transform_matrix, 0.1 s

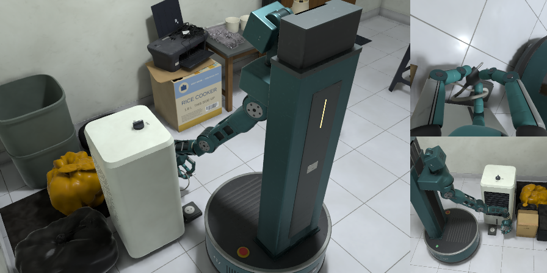R 497 76 155, -25 -38 -89, -97 10 23, 24, tips 0 -25 152, 8 5 147, -23 13 153. Camera -708 746 1525, 65 -42 -64, -57 -82 -4
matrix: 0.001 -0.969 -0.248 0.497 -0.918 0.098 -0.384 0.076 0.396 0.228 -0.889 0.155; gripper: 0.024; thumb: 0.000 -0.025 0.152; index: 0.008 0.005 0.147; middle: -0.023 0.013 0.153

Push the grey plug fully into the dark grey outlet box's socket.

matrix: 0.001 -0.969 -0.249 0.497 -0.918 0.097 -0.384 0.076 0.396 0.229 -0.889 0.155; gripper: 0.010; thumb: 0.000 -0.014 0.148; middle: -0.007 0.005 0.146
